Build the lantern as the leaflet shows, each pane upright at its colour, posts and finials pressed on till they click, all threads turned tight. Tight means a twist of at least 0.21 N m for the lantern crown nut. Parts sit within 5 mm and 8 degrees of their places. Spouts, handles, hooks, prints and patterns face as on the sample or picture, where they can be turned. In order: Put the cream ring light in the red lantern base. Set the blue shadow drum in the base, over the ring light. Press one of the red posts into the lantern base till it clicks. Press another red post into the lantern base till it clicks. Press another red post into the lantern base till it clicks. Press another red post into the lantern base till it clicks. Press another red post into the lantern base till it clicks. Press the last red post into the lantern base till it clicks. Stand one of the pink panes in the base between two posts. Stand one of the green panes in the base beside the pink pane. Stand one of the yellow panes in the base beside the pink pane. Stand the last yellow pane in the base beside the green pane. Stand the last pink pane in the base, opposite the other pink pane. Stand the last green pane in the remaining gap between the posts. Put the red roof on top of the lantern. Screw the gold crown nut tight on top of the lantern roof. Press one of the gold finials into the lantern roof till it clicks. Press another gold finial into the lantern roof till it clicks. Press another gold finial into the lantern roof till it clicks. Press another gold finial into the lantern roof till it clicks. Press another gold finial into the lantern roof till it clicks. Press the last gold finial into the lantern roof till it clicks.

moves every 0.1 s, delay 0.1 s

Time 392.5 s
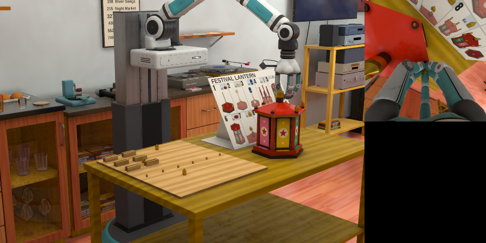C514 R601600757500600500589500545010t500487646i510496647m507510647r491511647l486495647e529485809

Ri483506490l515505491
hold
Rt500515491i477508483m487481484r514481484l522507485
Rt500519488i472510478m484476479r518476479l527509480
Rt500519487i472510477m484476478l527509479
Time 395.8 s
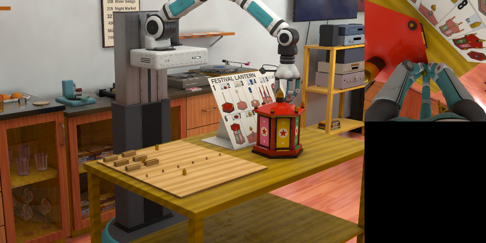C514 R601605758500600500589500545006t500489645i509499646m506508645r495511645l486497646e530488808

hold
hold
R498497500t500510494i485504490m491488491r508487491l515504491
R498500500t500501500i500501500m500499500r501500500l501500500
Rt500499500i501500500m500500499r499500500l499500500
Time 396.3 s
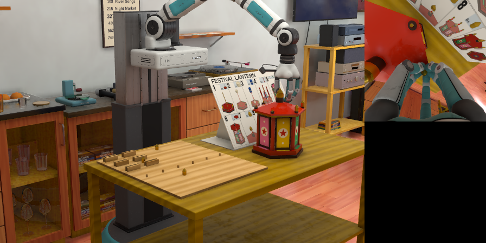C514 R601605758500600500589500545007t500488646i509499646m506508646r495512646l486496646e530487808

Rm500500499
R499500500t500499499i500500499m500500499r500500499l500500499
R499498500r500500499l499500499
R498492500t500496500i503499499m502502499r498502499l496499500
R498483500t500496500i502499499r499501499l496499500
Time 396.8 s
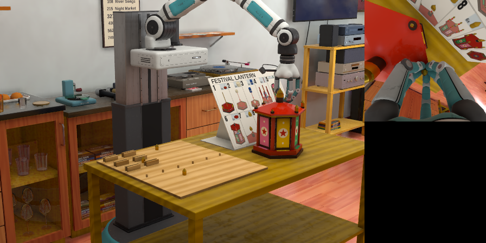C514 R601604758500600500589500545013t500486646i512498647m508511646r493514646l484495646e530487808

R496471499t500497500r499501499
R493463496500499500500i503498500m502502500r498501500l499500500
R485461487499498500500i504498501m502503501l501500501
R475465479499497500500t500499501i504498501r497500501
R466475471498495500500
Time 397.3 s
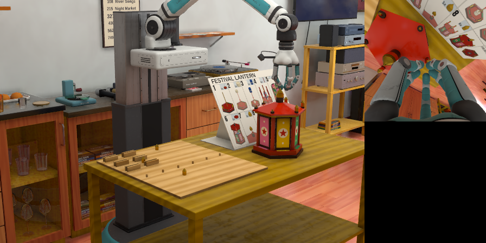C514 R597587754500600499588500547019t500482646i516496646m510514646r491516646l481495647e522478810

R462485467498494500500i501499500
R460494465498495500500
R460500465498495500500
R460505465498495501500
R460508465497495500500
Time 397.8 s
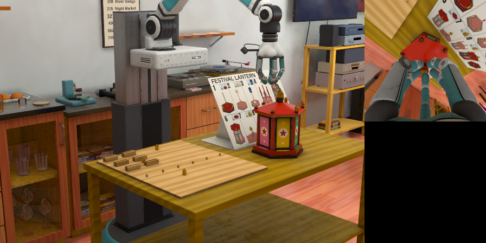C514 R576582735501600496583502556021t500481647i518495646m511515646r489515646l482495647e512474804

R460511466497495500500
R460512466498496500500
R461514466498496500500
R461516466497495500500
R462517467497495501500
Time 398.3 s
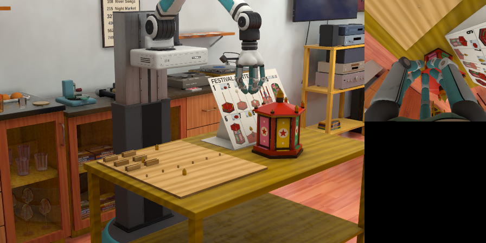C514 R555590716502600492577504563021t500481647i518495646m511515646r489515646l482495647e505477794

R462518468498496501500
R463519467498496500500
R463520468498496500500
R464521469497496500500
R464522469497496500500
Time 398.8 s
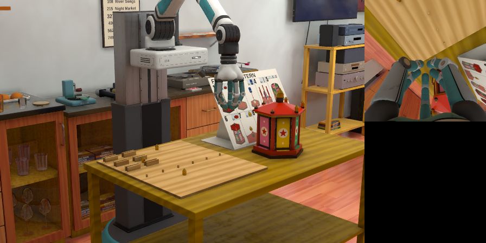C514 R535601697502599489572506569021t500481647i518495646m511515646r489515646l482495647e498486783

R464524469498496501500
R465525469498496501500
R466526471497497500500
R466527471497497500500
R467528472498496501500
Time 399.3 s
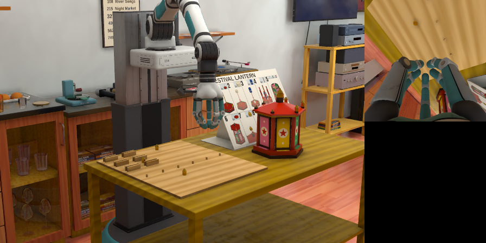C514 R516615679503599485567509574021t500481647i518495646m511515646r489515646l482495647e490501772

R469530473498497501500
R472531476498498500500
R476530480
R483526486499499500500
R489521491
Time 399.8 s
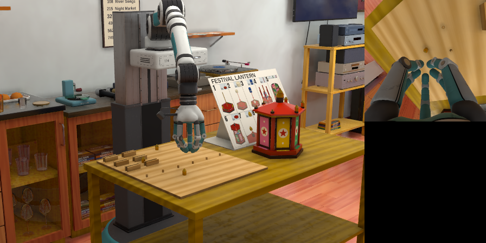C514 R500632665503599484563511577021t500481647i518495646m511515646r489515646l482495647e484523764

R494516495
R496512498
R498507500
R499503501
R500501501
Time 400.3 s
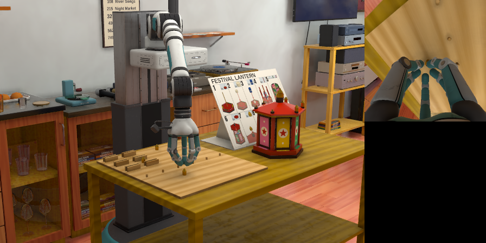C514 R498640663503599483563511577021t500481647i518495646m511515646r489515646l482495647e483531763

hold
hold
hold
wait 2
R501498502
R501498503
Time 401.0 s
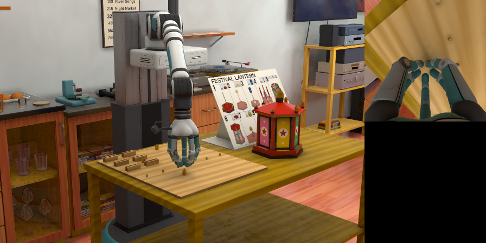C514 R498640663503599483563511577021t500481647i518495646m511515646r489515646l482495647e483531763

hold
hold
hold
R500504502
R500509502
R500512501
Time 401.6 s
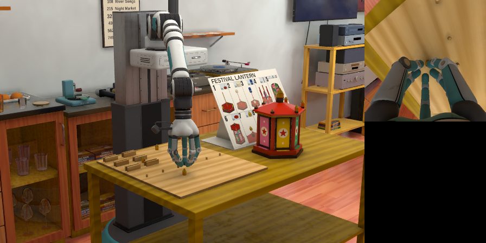C514 R498642664503599483563511577021t500481647i518495646m511515646r489515646l482495647e483532763

R500512501
R500511502
R500506501
R499503502
hold
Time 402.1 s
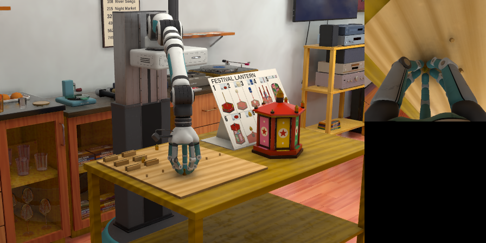C514 R498648664503599483563511577021t500481647i518495646m511515646r489515646l482495647e483537763

R500498501
hold
R500499501t500502500i499500500m500499501r500499500l503500500
Rt500505500i496501500m498497500r502496500l506501499
Rt500505500
Rt500505500i495501500m497496500r503496500l505502500
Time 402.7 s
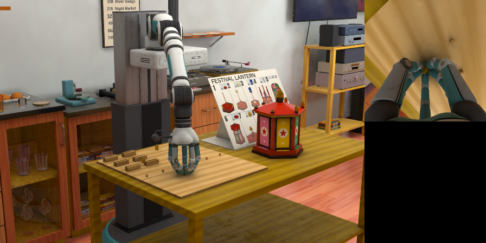C514 R498648663503599483563511577015t500485647i515495647m509513646r490513646l486495646e483537763

Rt500505500i495501500m498496500r503496500l504502500
Rt500501500i495502500m501500500r503496500l499500500
Rt500505497i494502496m496495496r504495496l507502496
Rt500513491i483506488m489485488r510486488l518505488
Rt500520486i474509479m484478481r516479480l527508480
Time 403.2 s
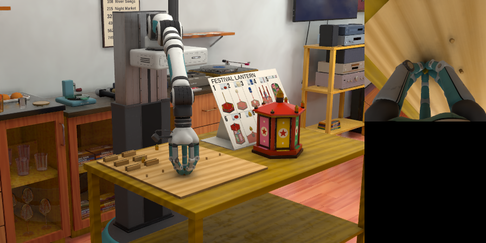C514 R498648663503599483563511577010t500488646i512496647m508511646r492510646l488496646e483538763

Rt500520486i473509479m483477480r517477479l527509479
Rt500519487l526508480
Rm484477480
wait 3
R500498501
R500496501
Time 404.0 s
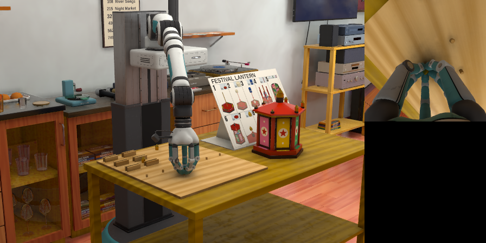C514 R498648663503599483563512577008t500489645i512496646m507511645r492510646l489497645e483537763

R500493502
R500489502
R502482504
R505474507
R512467515500497500500
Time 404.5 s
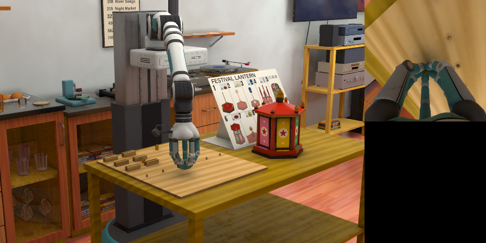C514 R499640665503598483563512577008t500489645i512496646m507511645r492510646l489497645e483528764

R519465524501495501500
R525465529501494501500
R528468533501493500500
R529471535501493500500
R529474535501493501500
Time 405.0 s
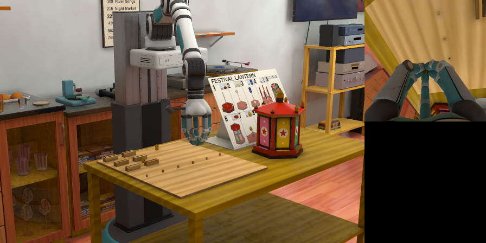C514 R513622680504599484553512584008t500489645i512496646m507511645r492510646l489497645e490502771

R530476536502493501500
R531477537502493500500
R532478537501493500500
R532480537501493500500t500518488i474510479l525508481
R531481537501493500500
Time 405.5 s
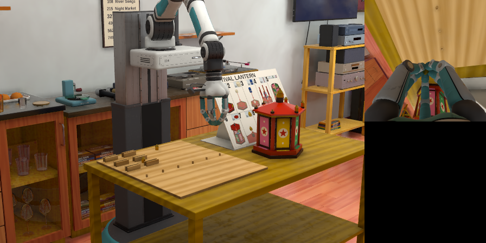C514 R530610700505599486541511590008t500489645i511496646m507511645r492510646l489497645e497485783

R531482537501494500500
R532482538502494500500
R532483538502493500500
R532485538501493500500
R532486538501493500500
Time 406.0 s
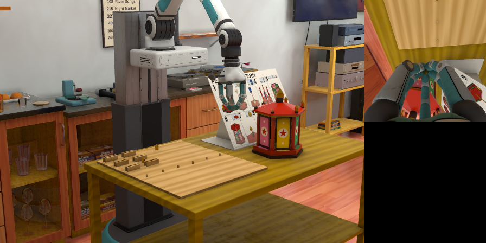C514 R548601721506599488530510595008t500489645i511496646m507511645r492510646l489497645e503475796

R532487539501493500500
R532488539501494500500
R532489539501494500500
R532492538501493500500
R530495535501494500500
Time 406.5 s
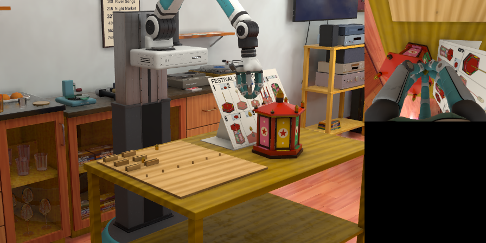C514 R567596743507599490517509598008t500489645i511496646m507511645r492510646l489497645e509469808

R527498532501495500500
R521501526501497499500
R515505519
R509507512
R505507507
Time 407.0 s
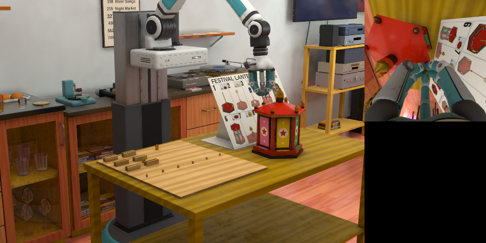C514 R578597755507599491512508599008t500489645i511496646m507511645r492510646l489497645e514470812

R502506504
R500504501
Ri474511479m484476480r517477479l524509482
R498499500
hold
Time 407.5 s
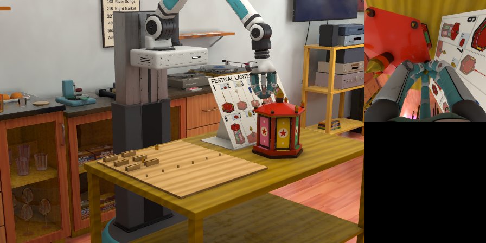C514 R579600756507599491513508599008t500489645i511496646m507511645r492510646l489497645e515471812

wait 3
R498499499
R497499499
hold
hold
R499499500
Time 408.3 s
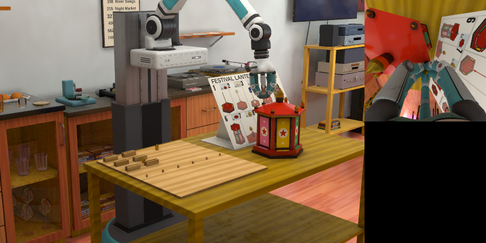C514 R579600756507599491513508599008t500489645i511496646m507511645r492510646l489497645e515470812

hold
R499501499
R498504499
R498505499
R498505499
R499504500
R499503500
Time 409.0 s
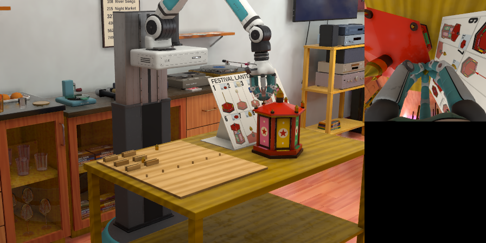C514 R579602755507599491513508599008t500489645i511497646m507511645r492510646l489497645e516472811

R499503500
R498503500
R498502500
hold
hold
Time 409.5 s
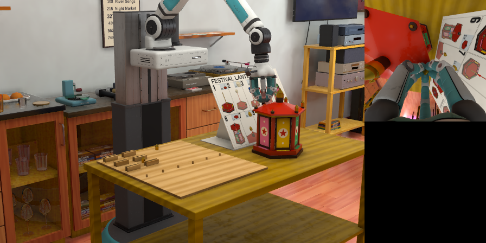C514 R579604756508599491513508599008t500489645i511497646m507511645r492510646l489497645e517473810

R498506500
R498511500
R498515501
R498517500t500519487i474508480m484477480r516478480l526508480
R498517500
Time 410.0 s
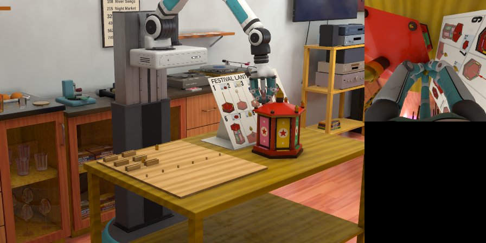C514 R579605756508599491513508599008t500490645i511495645m508511645r493510645l490497645e517473810

R498516500
R498509500
R498502500
R498498500
R498496500
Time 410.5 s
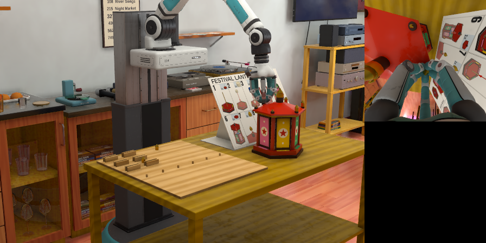C514 R579604756507599491513508599008t500489645i511495645m508511645r493510645l490497645e517473810

hold
R498496500
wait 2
R498498500t500510494i486505491m491487491r509488491l514504491
R498500500t500501500i499500500m500499500r500499500l501500500
Rt500499500i501500500m500501500r500501500l499500500
hold
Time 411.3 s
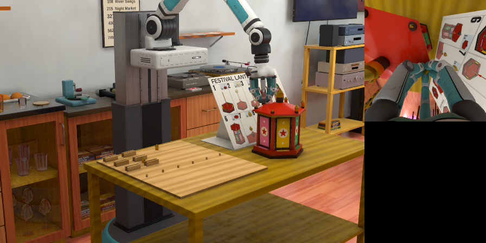C514 R579604756508599491513508599011t500488646i512495646m508512646r492511646l488496646e517473810

Rt500500499i500500499m500500499r500500499l500500499
R498499500t500499499i501500499m501500499r500500499l500500499
R498492501t500495499i504499499m503503499r497503499l496498499
R498483500t500489500i509498500m506508500r494508500l490496500
R494474498t500486501i512497501m508510501r492512501l486495501
R488470494500502500500t500488501i511497501m507509501
